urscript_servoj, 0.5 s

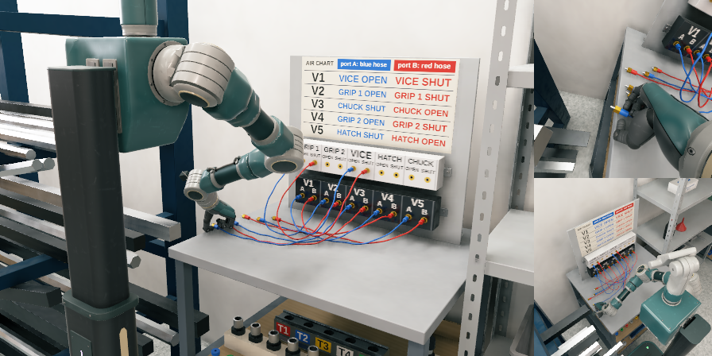R joints 57 2 -112 83 14 -71 130, 454 173 -5, 6 28 -96, 97 -24 -1, 10, tips 17 29 106, 18 64 107, 6 43 74, -10 41 66, -22 39 59. Torso joints 867. Base. Camera -649 -842 562, 78 57 -26, 59 -80 0
servoj([0.9942, 0.0378, -1.9538, 1.4497, 0.2502, -1.2330, 2.2703])
rq_move(228)
set_thumb([0.017, 0.029, 0.106])
set_index([0.018, 0.064, 0.107])
set_middle([0.006, 0.043, 0.074])
set_ring([-0.010, 0.041, 0.066])
set_little([-0.022, 0.039, 0.059])
set_torso([0.867])
set_base([0.000, 0.000, 0.0000])

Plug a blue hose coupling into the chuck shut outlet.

servoj([0.9945, 0.0419, -1.9528, 1.4426, 0.2534, -1.2226, 2.2650])
rq_move(245)
set_thumb([0.017, 0.034, 0.107])
set_index([0.018, 0.061, 0.108])
set_little([-0.022, 0.039, 0.060])
